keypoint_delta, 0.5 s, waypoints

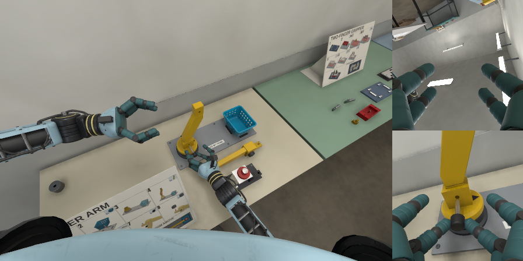R 0 654 308, -50 25 83, 86 26 44, 72, tips 18 -44 132, 19 44 131, -19 16 129, -19 -16 129. L -122 371 278, 99 0 13, -12 -38 92, 58, tips 19 37 130, 19 -37 131, -19 -37 131, -19 37 131. Base. Head 3 57. Camera 764, 0 84 54, 100 0 0

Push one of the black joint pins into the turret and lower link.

R494503509497494501505497504t500500499i500500500m500486494r500514494 L499500500500498504501502495t500500500i500499500m500499500r500501500 B500500500
